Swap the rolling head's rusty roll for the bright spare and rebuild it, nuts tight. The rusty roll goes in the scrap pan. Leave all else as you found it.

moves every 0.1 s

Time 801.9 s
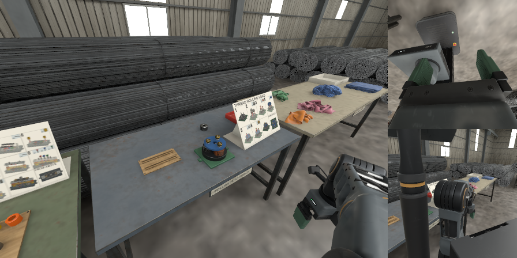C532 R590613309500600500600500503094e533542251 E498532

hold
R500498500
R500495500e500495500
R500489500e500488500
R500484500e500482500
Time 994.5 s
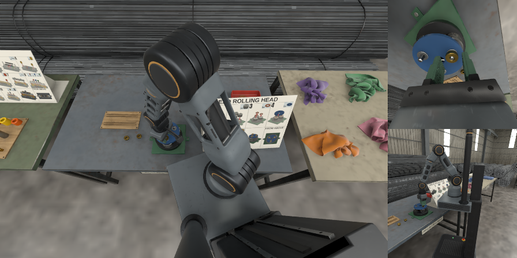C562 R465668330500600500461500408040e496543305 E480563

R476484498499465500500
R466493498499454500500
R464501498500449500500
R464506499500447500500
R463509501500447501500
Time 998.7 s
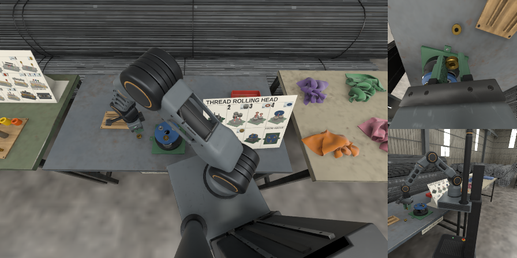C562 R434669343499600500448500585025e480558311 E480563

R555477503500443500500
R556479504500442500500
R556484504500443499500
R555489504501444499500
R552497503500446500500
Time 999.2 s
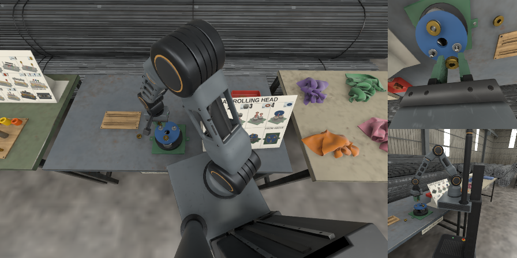C562 R461661344500600500400500507025e498544308 E480563

R546505503500452500500
R531513502500467499500
R517517501500482499500
R507512500500492500500
hold
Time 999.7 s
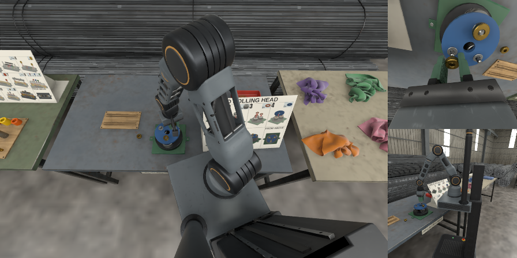C562 R476667345500600500410500456025e503543311 E480563

hold
hold
R499504501
R499508501
R500510501
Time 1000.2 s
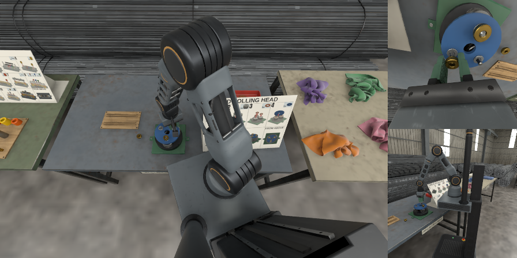C562 R475668345500600500410500456025e502544313 E480563

R500509500
R500508500
R500506500
R500505500
R500503500500504500500
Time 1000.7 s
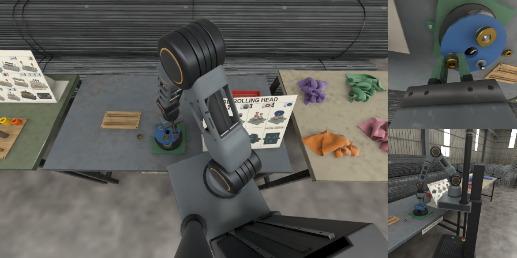C562 R475672345500600500410500456025e500546315 E480563

R500502501500525500500
R500503501500548500500
R500503501500559500500
R500503501500561499500
R500503501500561499500
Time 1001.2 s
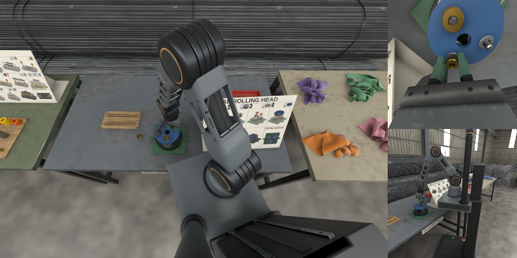C562 R475672345500600500410500543025e500547315 E480563

R500503500500561500500
R500503500500562500500
R500503500500562500500
R500503500500561500500
R500503500500562500500
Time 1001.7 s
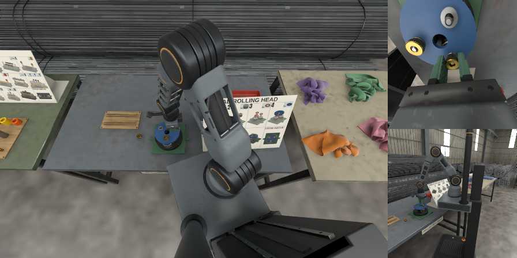C562 R475672345500600500489500599025e500546315 E480563

R500503500500561500500
R500503500499561500500
R500502500499561500500
R500502500500562500500
R500502500500562500500
